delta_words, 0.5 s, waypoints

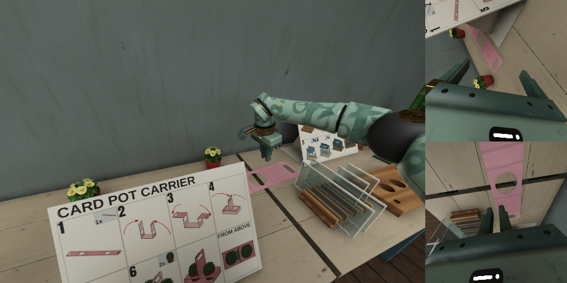R 209 346 485, 23 97 10, -40 0 91, 14. L -428 360 86, 50 62 61, -48 78 -40, 110. Base. Head -9 30. Camera 1315, 0 50 87, 100 0 0

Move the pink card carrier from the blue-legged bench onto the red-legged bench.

R right 23 down 99 away 4 tipnear 13 cw 1 tipleft 29 open 24 L right 0 B500500500 E500500
